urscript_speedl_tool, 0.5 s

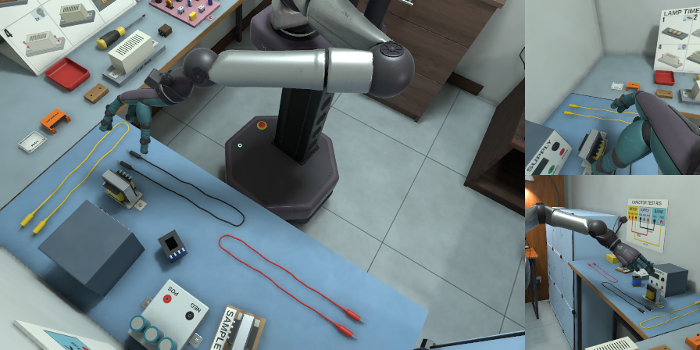R -262 671 459, -35 73 -58, -85 1 53, 92, tips 15 -7 124, 24 100 125, 6 101 125, -10 40 66, -22 39 59. Camera 839, 5 87 49, 100 -6 0

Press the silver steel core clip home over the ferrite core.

halt
